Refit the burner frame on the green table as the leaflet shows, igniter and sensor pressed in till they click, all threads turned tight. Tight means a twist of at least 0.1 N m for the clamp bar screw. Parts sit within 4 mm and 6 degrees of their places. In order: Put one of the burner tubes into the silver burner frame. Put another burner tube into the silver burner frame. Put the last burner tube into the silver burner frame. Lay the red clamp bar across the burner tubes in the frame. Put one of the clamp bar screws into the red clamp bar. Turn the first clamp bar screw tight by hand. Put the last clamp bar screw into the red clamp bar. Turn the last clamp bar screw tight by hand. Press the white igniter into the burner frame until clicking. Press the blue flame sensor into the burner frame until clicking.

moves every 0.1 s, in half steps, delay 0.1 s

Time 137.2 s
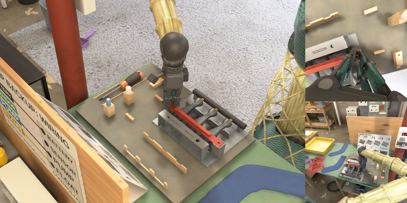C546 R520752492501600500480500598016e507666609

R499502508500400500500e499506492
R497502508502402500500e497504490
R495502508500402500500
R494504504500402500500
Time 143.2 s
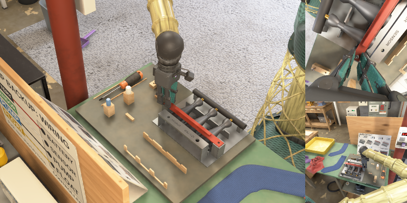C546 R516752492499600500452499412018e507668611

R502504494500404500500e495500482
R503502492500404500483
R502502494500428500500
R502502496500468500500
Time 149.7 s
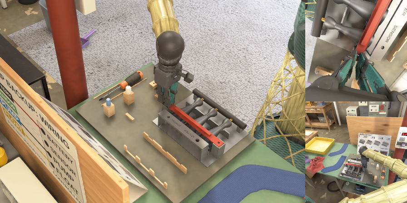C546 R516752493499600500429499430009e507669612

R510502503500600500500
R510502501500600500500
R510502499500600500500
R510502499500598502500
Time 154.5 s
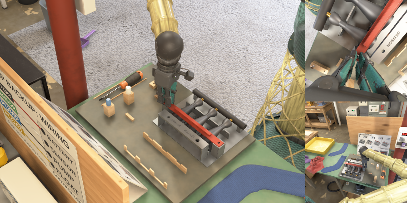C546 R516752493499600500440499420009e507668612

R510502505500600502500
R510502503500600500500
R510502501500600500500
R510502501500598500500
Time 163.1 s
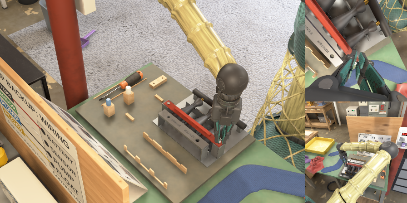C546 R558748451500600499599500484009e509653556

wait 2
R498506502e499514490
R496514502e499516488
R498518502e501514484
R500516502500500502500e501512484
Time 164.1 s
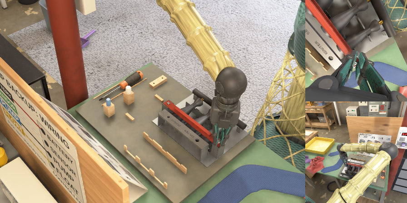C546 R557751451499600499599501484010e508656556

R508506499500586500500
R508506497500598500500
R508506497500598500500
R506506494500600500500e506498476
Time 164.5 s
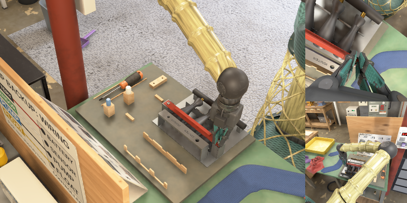C546 R558751450499600500579501439010e509654554

R504506494500600500500
R504506494500600500500
R503506492500602500500
R501506492500604500500
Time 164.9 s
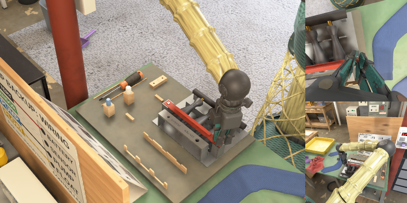C546 R559751449499600500515500401010e510651551

R499506492500604500500e505498482
R496506494500604500500
R496506496498604500500
R494506496500604500500
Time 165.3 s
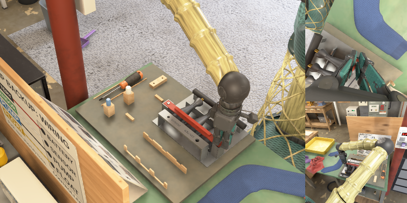C546 R559751447500600501440501420010e512648549

R494506498500604500500
R492506497500604502500
R492506499500604502500e505494488
R492506501500604502500
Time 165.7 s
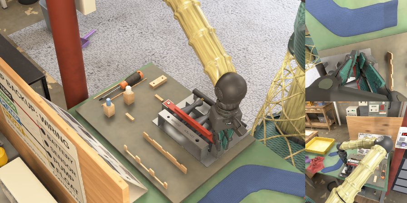C546 R557751446501600501401501486010e513644548

R494506504500594502500
R496506504500556502500
R500506502500518502500
hold
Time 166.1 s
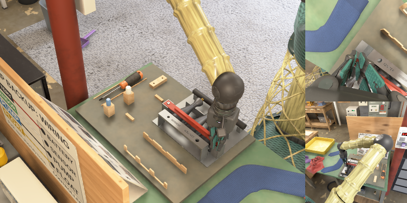C546 R555751446501600500412501547010e514642548

hold
R500506500500498500510
R502506500500488500507
R504506500498452500500
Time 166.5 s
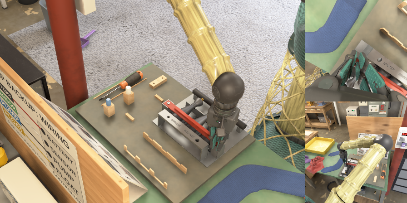C546 R555751446501600500412501548013e514642548

R508502499498416500500
R510502501500402500500
R512502501500398500500
R512502503500398500500e490528495
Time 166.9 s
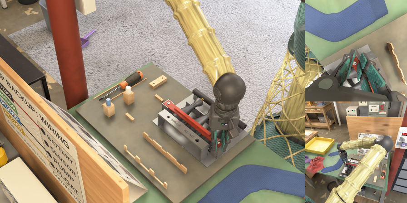C546 R556752446501600501400501496017e513644548

R510502505500398500500
R507502509500398500500
R507502509500398498500
R507502509500398498500
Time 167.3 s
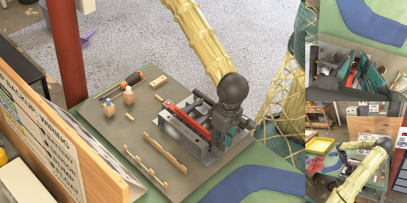C546 R558752447500600501432500426017e512648549

R505502508500398500500
R503502510500398500500
R501502510500398498500
R499502510500398498500e492524505
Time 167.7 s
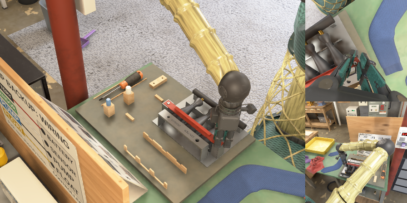C546 R559752449499600501505501400017e511651551

R499502508500400500500e494524500
R497502508500402500500e494522502
R495502508500402500500
R494502506500402500500
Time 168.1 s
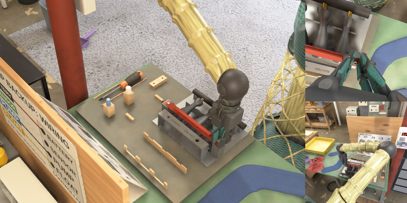C546 R558752450499600500573500432017e509654554

R496502504500414500483
R498502502500452500500
hold
hold
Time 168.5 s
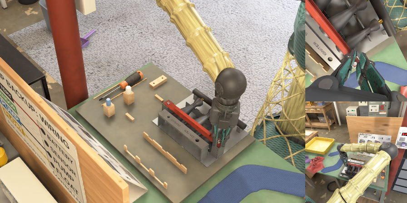C546 R557752451500600500599500484010e508656555

R502500502500514500500
R506500500500550500500
R508500499500584500500
R508500497500598500500e506498478
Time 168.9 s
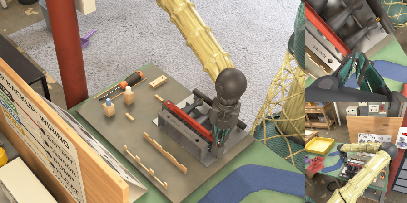C546 R557752451499600500595500468009e508655555

R508500497500598500500e506498478
R506500494500598500500e505494480
R504500494500598500500
R502500494500600500500
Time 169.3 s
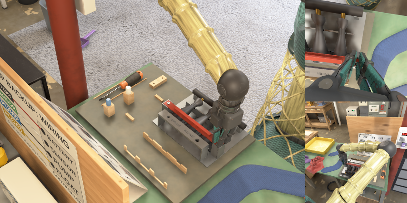C546 R559752450500600500547500412010e510653552

R503500492500602502500
R501500492500602502500
R498500494500602500500e507494481
R496500494500604500500
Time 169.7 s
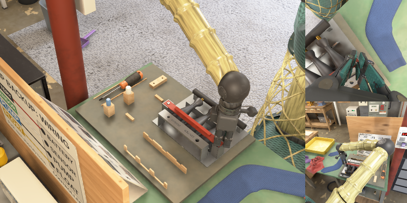C546 R559752448500600500472500404010e511649550

R494500496500604502500
R494500496500602502500e507494482
R492500497502602502500
R492500499500602500500
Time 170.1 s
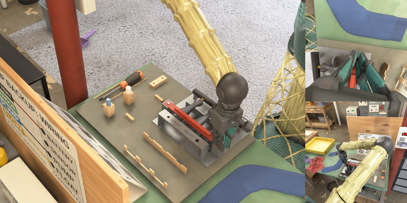C546 R558752446500600500412500453010e512647549

R492500501500604500500
R492500503500604502500
R494500504500586502500
R498500502500546500500
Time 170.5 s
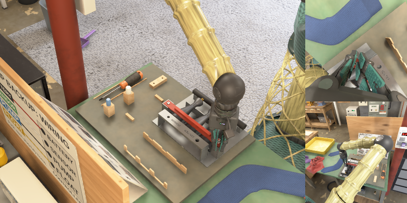C546 R556752446501600500405501530010e514643548

R500500502
hold
hold
R500500500500498500510
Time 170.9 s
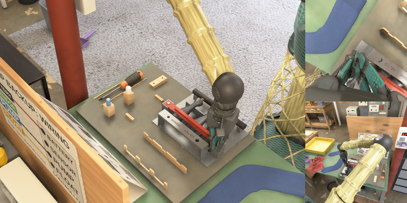C546 R555752446501600500413501549010e514642548

R502500500500488500507e499512488
R504502500500452500500
R508502501500416500500
R512502501500400500500
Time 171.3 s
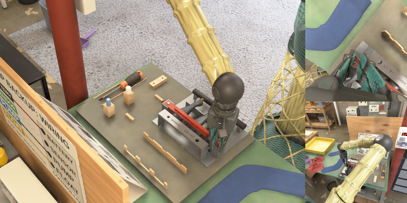C546 R556752446501600500406501534017e514643548

R512502501500398500500e493528489
R510502503500398500500e493530491
R508502505500398500500
R510502507500398500500
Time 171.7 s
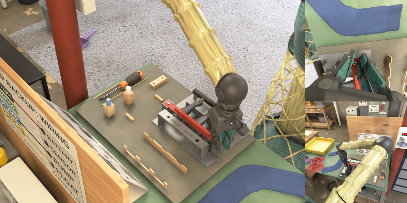C546 R557752446500600501409500458017e512647548

R510502507500398498500
R507502509500398498500
R505502510500398500500
R503502510500398500500
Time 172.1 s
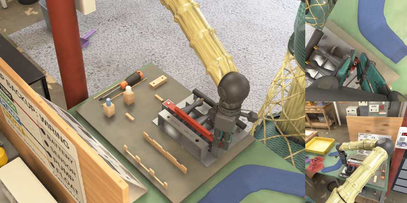C546 R559752448500600501466501406017e511650550

R501502510500398498500e492524503
R499502510500398498500e492526503
R497502508500398500500e494520502
R497502508500400500500e496518500
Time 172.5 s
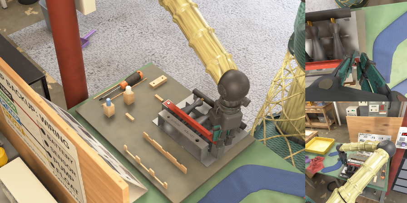C546 R559752449500600500542500409017e510653552

R497502508500402500500e496516500
R496502506500404500500e496516500
R494502504500416500483
R496502504500452500500
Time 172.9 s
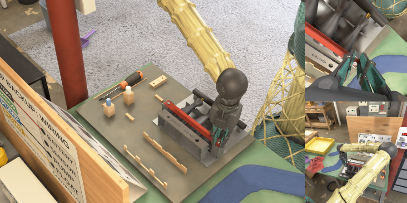C546 R558752451499600500593500463017e508656555

R500502502
hold
R502502502500514500500
R506502500500550500500
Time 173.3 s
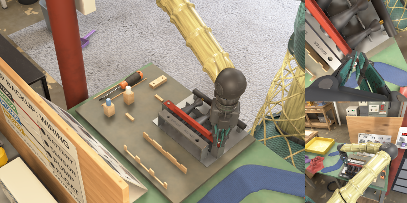C546 R557752451500600500599500484010e508656555

R508502499500584502500
R508502497500598500500
R508502497500598500500e506498478
R506502494500598500500e506498478
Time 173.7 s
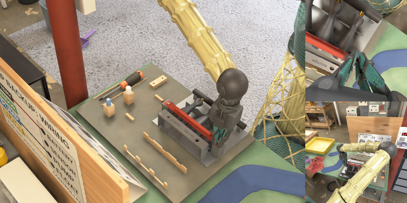C546 R558752450500600500576500435009e509654554

R504502494500598500500
R504502494502600500500
R503502492500602500500e505496480
R501502492500604500500e508496477
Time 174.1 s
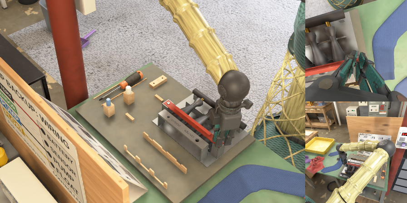C546 R559752449500600500511500401009e510651551

R498502494500604500500e508494479
R496502494500602502500
R494502496502602502500
R494502496500604500500
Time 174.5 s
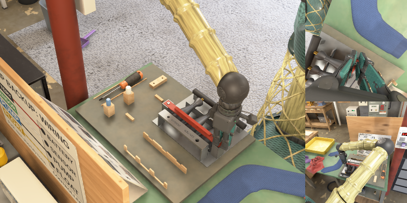C546 R558752447500600500437500422009e512649549

R492502497500604500500
R492502499500604500500e505496488
R492502501500604500500e505496490
R492502503500604500500e507490490
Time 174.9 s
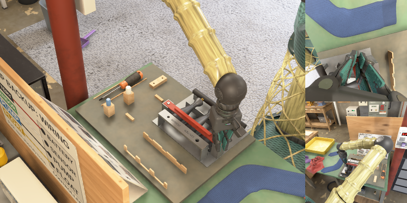C546 R557752446501600500400501491009e513645548

R494502504500588500500e507492488
R498502504502546500500
R500502502
R500502502500502500500
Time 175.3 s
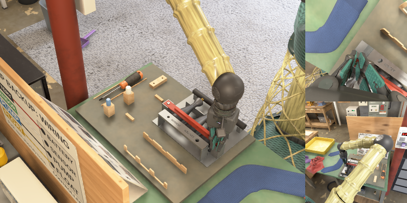C546 R555752446501600500412501548009e514642548

hold
hold
R502502502500496500510
R502502500500486500507
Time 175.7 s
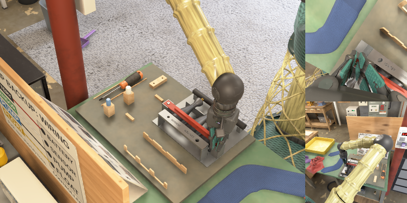C546 R555752446501600500413501549009e514642548

R506502500500452500500
R506502500500416500500
R508502501498398500500
R510502501500396500500
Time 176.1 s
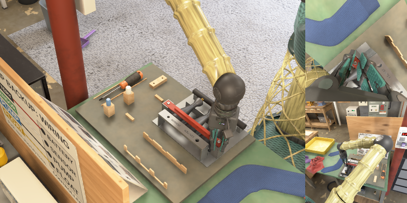C546 R556752446501600501401500516017e514644548

R512502501500398500500
R512502505500398500500e492528493
R507502509500398498500
R505502508500398498500
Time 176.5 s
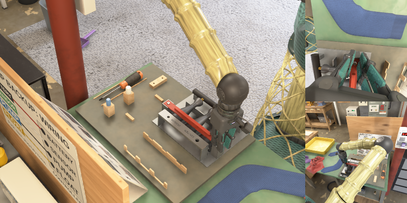C546 R558752446500600501419500441017e512648548

R506502506500398500500
R507502509500398500500
R505502510500398498500
R501502510500398500500
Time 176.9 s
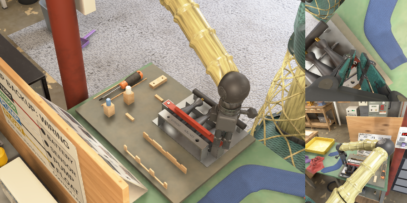C546 R559752448499600501485501401017e511650550

R499502510500398500500e494524500
R499502508500400500500
R497502508500402500500
R495502508500402500500
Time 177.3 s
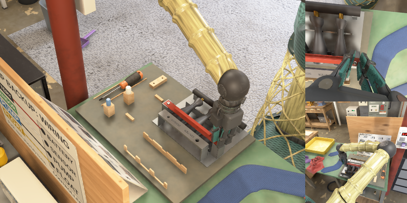C546 R558752450499600500559500419017e509654553

R496502506502402500500
R496502506500414500483
R498502504500452500500
R500502502
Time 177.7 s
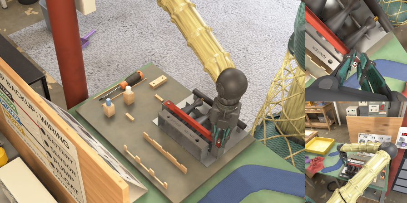C546 R557752451499600500598501478015e508655555

hold
R502502500500512500500e499512490
R504502500500550500500
R508502499500584500500
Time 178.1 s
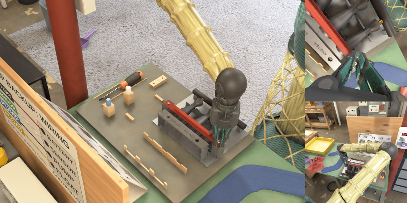C546 R557752451499600500598501481010e508656555

R508502497500598500500
R506502494500600500500
R506502494500600500500
R504502494500600500500e508498477
